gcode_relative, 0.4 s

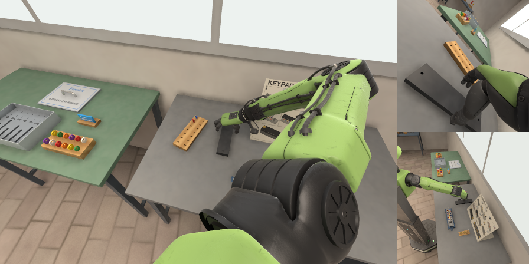R 366 -531 53, 11 -20 -97, 87 50 0, 77, tips 15 1 125, 24 93 126, 6 93 125, -10 40 66. Base. Head -46 52. Camera 103 -55 698, 43 -45 -78, -72 -70 0

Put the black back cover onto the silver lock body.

G91 G1 X-0.7 Y0.0 Z-32.9 A0.0 B0.0 C0.0 S77.5
